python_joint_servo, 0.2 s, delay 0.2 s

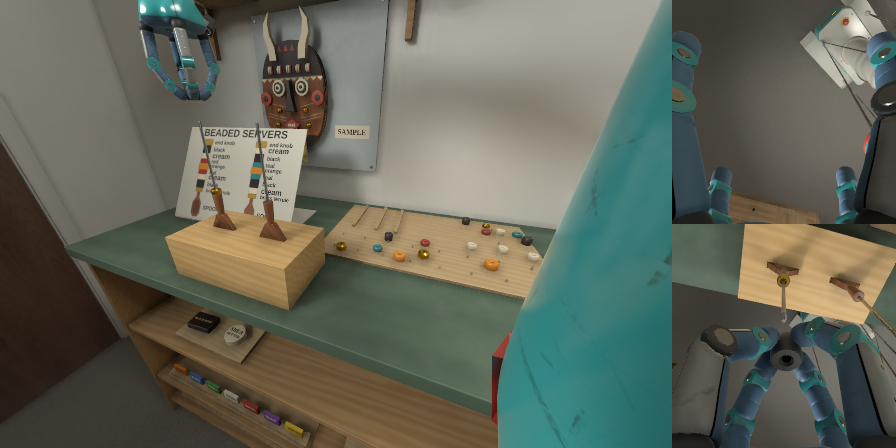R joints 101 42 -79 53 -77 99 45, 589 -228 1134, 0 -1 -100, -98 21 0, 14, tips 0 -14 122, 16 0 123, 0 14 123, -12 0 123. L joints 113 49 -67 78 -65 112 -30, 455 161 1274, 0 0 -100, 0 -100 0, 126, tips 0 73 123, 73 0 123, 0 -73 123, -73 0 123. Torso joints 475. Base. Head -49 26. Camera 137 -69 1100, 59 -68 -44, -75 -66 0
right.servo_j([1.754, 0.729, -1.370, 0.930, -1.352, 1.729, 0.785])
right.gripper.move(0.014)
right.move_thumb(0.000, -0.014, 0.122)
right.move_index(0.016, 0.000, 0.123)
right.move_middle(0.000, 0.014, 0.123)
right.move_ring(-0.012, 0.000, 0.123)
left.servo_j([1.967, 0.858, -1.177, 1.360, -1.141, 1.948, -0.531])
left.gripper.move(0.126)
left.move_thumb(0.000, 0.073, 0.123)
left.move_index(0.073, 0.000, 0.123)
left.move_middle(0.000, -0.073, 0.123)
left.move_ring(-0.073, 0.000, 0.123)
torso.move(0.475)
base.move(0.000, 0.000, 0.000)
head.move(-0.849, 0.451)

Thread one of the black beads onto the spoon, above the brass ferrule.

right.servo_j([1.717, 0.732, -1.377, 0.958, -1.364, 1.688, 0.796])
right.gripper.move(0.000)
right.move_thumb(0.000, -0.004, 0.117)
right.move_index(0.000, -0.001, 0.114)
right.move_middle(0.001, -0.002, 0.114)
right.move_ring(0.004, -0.001, 0.114)
